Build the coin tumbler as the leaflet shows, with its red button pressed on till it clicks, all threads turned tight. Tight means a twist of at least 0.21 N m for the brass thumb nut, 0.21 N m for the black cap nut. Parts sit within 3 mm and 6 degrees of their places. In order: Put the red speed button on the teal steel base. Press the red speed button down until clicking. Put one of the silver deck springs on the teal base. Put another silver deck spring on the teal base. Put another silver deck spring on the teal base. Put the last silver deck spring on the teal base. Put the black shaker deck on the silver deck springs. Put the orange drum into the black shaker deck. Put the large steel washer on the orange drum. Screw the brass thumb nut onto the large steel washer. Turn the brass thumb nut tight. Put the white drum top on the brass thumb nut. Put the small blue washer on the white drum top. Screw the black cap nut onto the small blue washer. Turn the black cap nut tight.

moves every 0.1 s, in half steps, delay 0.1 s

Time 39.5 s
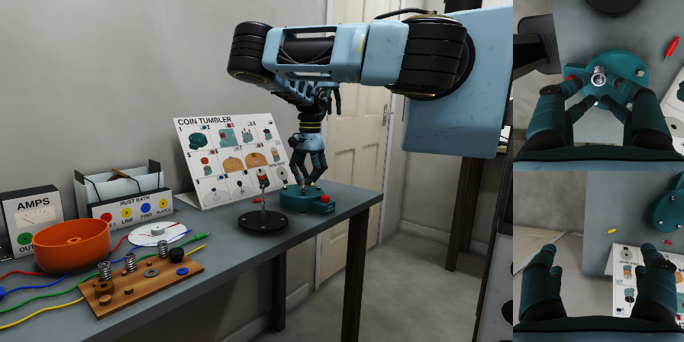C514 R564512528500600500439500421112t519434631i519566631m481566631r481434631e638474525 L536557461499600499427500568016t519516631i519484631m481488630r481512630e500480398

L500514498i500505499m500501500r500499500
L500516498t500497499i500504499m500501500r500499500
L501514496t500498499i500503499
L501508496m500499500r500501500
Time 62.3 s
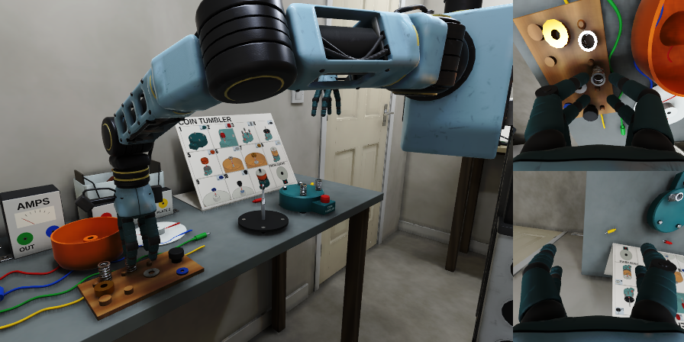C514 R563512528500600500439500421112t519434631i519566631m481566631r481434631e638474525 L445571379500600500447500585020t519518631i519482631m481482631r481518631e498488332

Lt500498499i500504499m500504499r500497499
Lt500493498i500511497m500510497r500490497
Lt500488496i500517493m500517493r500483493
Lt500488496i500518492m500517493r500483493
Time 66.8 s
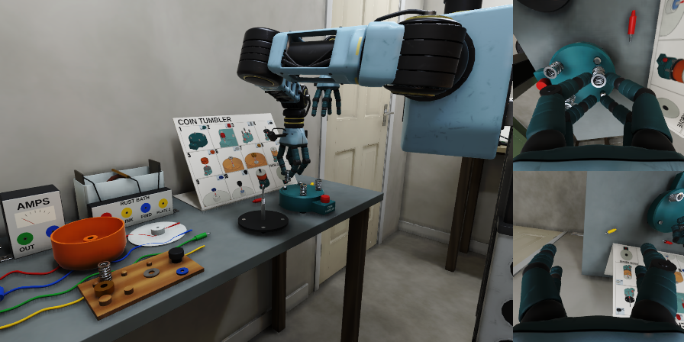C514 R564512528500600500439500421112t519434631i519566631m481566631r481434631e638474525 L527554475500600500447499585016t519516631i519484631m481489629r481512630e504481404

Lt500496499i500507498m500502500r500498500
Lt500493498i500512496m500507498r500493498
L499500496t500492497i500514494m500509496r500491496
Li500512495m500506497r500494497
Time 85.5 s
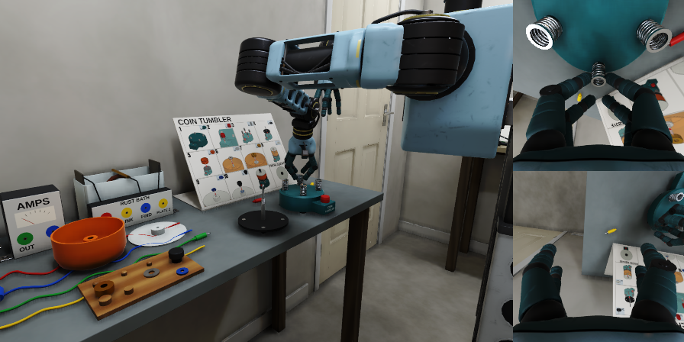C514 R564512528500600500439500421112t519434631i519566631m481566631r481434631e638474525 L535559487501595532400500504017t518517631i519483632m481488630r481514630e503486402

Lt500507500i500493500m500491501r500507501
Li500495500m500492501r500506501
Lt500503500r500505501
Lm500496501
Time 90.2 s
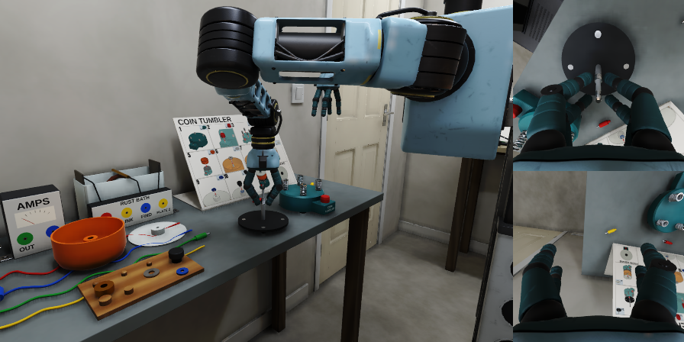C514 R563512528500600500439500421112t519434631i519566631m481566631r481434631e638475525 L504565438500600500400500504009t518512631i519487631m481484631r481517631e491483368

Lt500494500i500506500m500505500r500496500
Lt500500499i500501500m500505500r500496501
Lm500505500r500496500
Lm500505500r500495500
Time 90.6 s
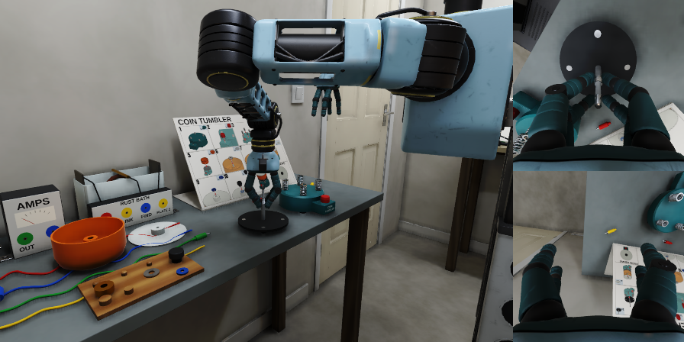C514 R564512528500600500439500421112t519434631i519566631m481566631r481434631e638475525 L504565438500600500400500504007t518511631i519488632m481490631r481513631e491484368

Li500501499m500505500r500494500
Lm500505500
Lr500495500
Lt500498499i500506498m500504498r500497498
Lt500494498i500512495m500510495r500491495
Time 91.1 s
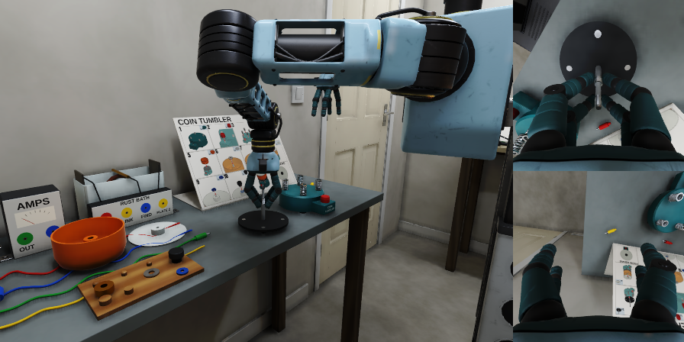C514 R563512528500600500439500421112t519434631i519566631m481566631r481434631e638475525 L504566438500600500400500504006t518511631i519489631m481495631r481508631e491484368

Lt500490496i500518492m500515491r500485492
L500484498m500515491r500485492
L500458498t500490496m500515492
L504426501
L510398509t500493497i500511495m500510495r500490495
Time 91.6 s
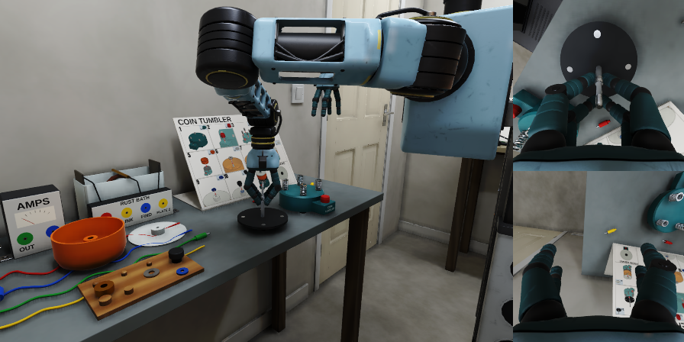C514 R563512528500600500439500421112t519434631i519566631m481566631r481434631e638475525 L504560438500600500400500504004t518510630i519490631m481496630r481507630e491482367

L525386524t500494498i500509496m500508496r500492496
L541390544500502500500t500493497i500511495m500510495r500490495
L559412567t500492496i500513494m500511494r500488494
L574442582498504500500t500491496i500515493m500513493r500487493
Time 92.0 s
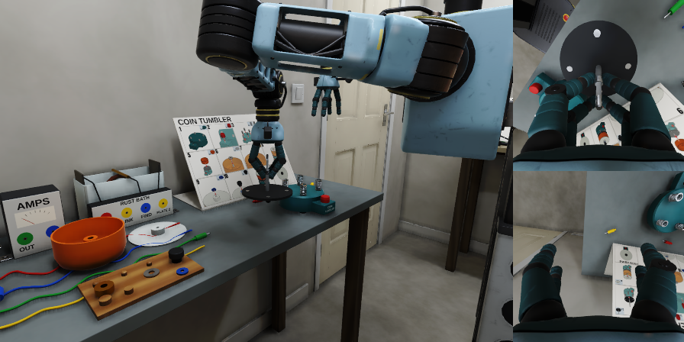C514 R563512528500600500439500421112t519434631i519566631m481566631r481434631e638475525 L509543445499600500400499504004t518510630i519490631m481496630r481507630e492475371

L584468593t500490496i500516493m500515493r500485493e529480609
L588486598500504498500m500514492
L588494600502504498500
L588500598502504500500
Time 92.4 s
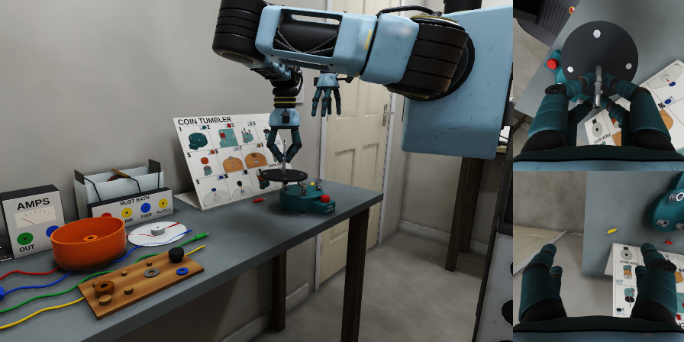C514 R563512529500600500439500421112t519434631i519566631m481566631r481434631e638475525 L522539461500600499400500506004t518510630i519490631m481496630r481507630e497472390

L579506588502504500500
L563516568
L541520544
hold
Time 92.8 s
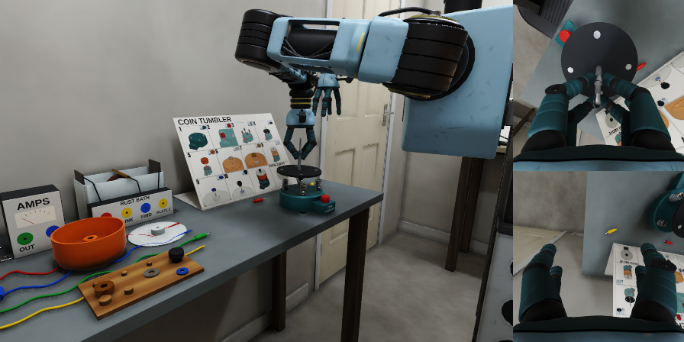C514 R564512529500600500439500421112t519434631i519566631m481566631r481434631e638475525 L533541474500600499400500508004t518510630i519490631m481496630r481507630e505474404

hold
hold
hold
hold
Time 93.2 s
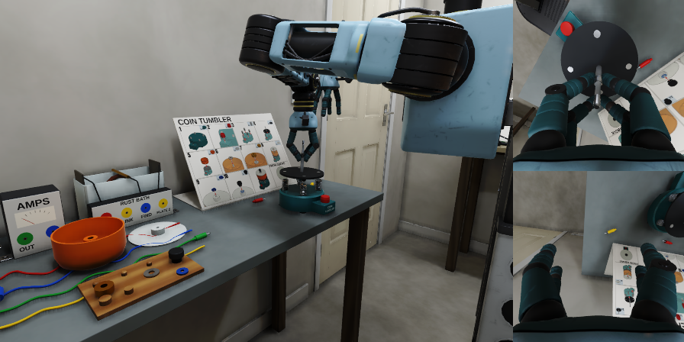C514 R563512528500600500439500421112t519434631i519566631m481566631r481434631e638475525 L534543475500600500400500508004t518510630i519490631m481496630r481507630e506475405

hold
hold
hold
L500500498499506496500
L502504498499510494500
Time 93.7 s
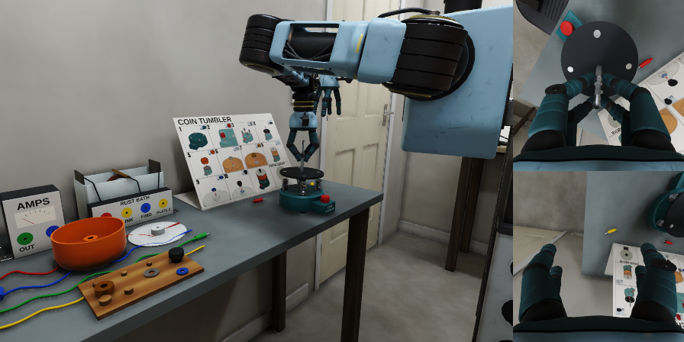C514 R564512528500600500439500421112t519434631i519566631m481566631r481434631e638475525 L534543475500600500400500508004t518510630i519490631m481496630r481507630e505475405

L502506498499510494500
L501508496
L501508496
L499506496
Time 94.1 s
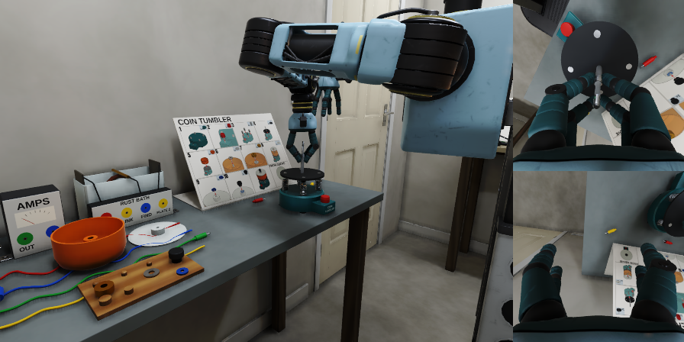C514 R564512529500600500439500421112t519434631i519566631m481566631r481434631e638475525 L534544475503600500401503513004t518510630i519490631m481496630r481507630e505477405

L501506496
L500508498
L500512498
L500514498
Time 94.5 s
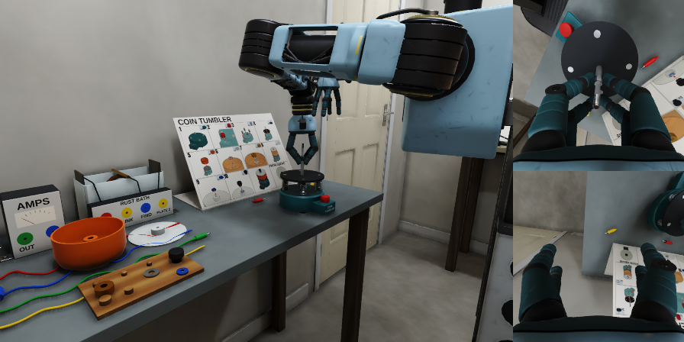C514 R564512528500600500439500421112t519434631i519566631m481566631r481434631e638475525 L534545475503600499401503513004t518510630i519490631m481496630r481507630e505477405

L501510496
hold
hold
hold
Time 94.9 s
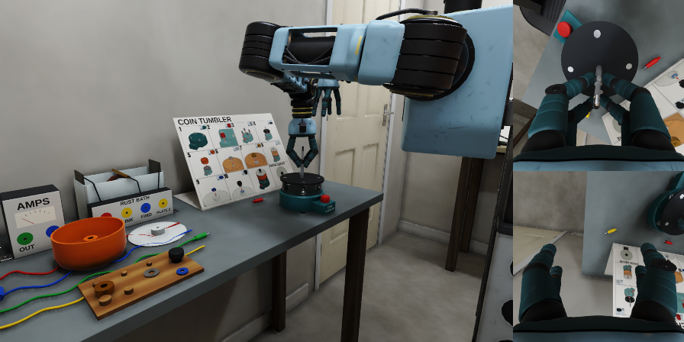C514 R564512528500600500439500421112t519434631i519566631m481566631r481434631e638475525 L535547475503600499401503513004t518510630i519490631m481496630r481507630e505478405

L500500498t500493497i500513495m500511495r500489495
Lt500498499i500504498m500504498r500496498
Lt500501500i500499500m500499500r500501500
Lt500503500i500497500m500497500r500503500
Lt500505500i500495500m500495500r500505500
Lt500511500i500490499m500487500r500511500
Lt500508500i500492499
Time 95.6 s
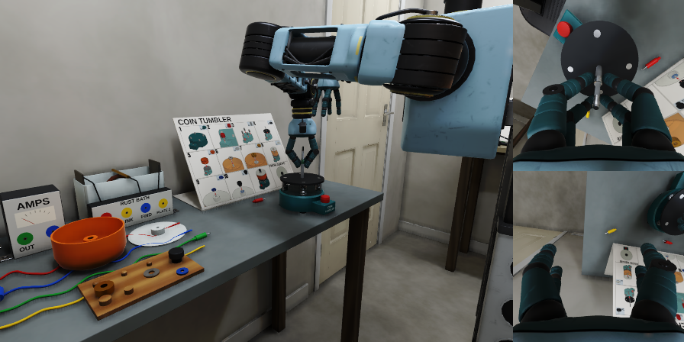C514 R564512528500600500439500421112t519434631i519566631m481566631r481434631e638475525 L534547475503600499401503513015t518516631i519485631m481490631r481512631e505478405

Lt500504500i500495499m500490500
Li500499500
hold
Lr500501500
hold
